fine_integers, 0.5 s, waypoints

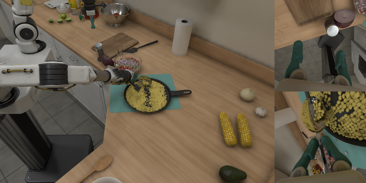R 600 96 89, 48 64 -60, -36 -48 -80, 7. L 346 414 250, 0 0 -100, 21 -98 0, 72. Camera 601 -722 824, 1 69 -72, 100 -1 0
59964,9594,8890,-21268,7099,-3473,707,34558,41403,25039,31232,3237,-14,7200

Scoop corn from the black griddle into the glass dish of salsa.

59977,11436,9114,-18782,8634,-2764,0,34561,41337,25060,31207,3208,-11,7200
